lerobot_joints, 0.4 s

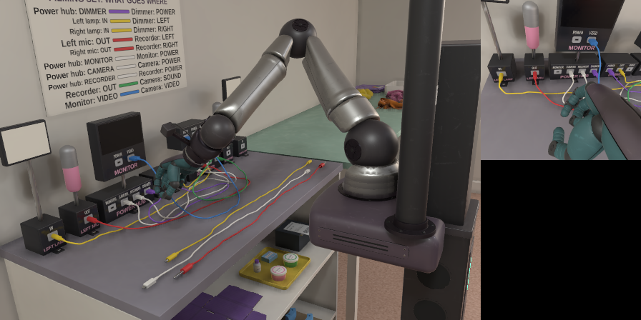R joints 28 49 73 121 65 -56 -32, 513 219 132, 24 44 -87, 89 -46 2, 8, tips 18 30 106, 18 64 107, 6 43 74, -10 40 66, -21 39 60. Torso joints 623. Base. Camera -188 905 519, 53 -80 -30, -84 -54 -5
{"j1.pos": 27.7, "j2.pos": 48.6, "j3.pos": 72.9, "j4.pos": 121.4, "j5.pos": 65.4, "j6.pos": -56.2, "j7.pos": -32.3, "grip.pos": 9, "thumb_x.pos": 17.8, "thumb_y.pos": 30.5, "thumb_z.pos": 106.4, "index_x.pos": 17.6, "index_y.pos": 64.2, "index_z.pos": 107.4, "middle_x.pos": 6.5, "middle_y.pos": 43.3, "middle_z.pos": 74.3, "ring_x.pos": -10.0, "ring_y.pos": 40.3, "ring_z.pos": 66.4, "little_x.pos": -21.4, "little_y.pos": 39.1, "little_z.pos": 60.0, "t1.pos": 622.7, "forward.pos": 0.0, "left.pos": 0.0, "turn_left.pos": 0.0}

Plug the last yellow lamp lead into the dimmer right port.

{"j1.pos": 28.9, "j2.pos": 56.1, "j3.pos": 69.2, "j4.pos": 127.0, "j5.pos": 48.6, "j6.pos": -45.6, "j7.pos": -36.6, "grip.pos": 9, "thumb_x.pos": 17.8, "thumb_y.pos": 30.3, "thumb_z.pos": 106.5, "index_x.pos": 17.4, "index_y.pos": 64.3, "index_z.pos": 107.5, "middle_x.pos": 6.6, "middle_y.pos": 43.3, "middle_z.pos": 73.7, "ring_x.pos": -10.1, "ring_y.pos": 40.6, "ring_z.pos": 66.0, "little_x.pos": -21.5, "little_y.pos": 39.3, "little_z.pos": 59.3, "t1.pos": 622.0, "forward.pos": 0.0, "left.pos": 0.0, "turn_left.pos": 0.0}
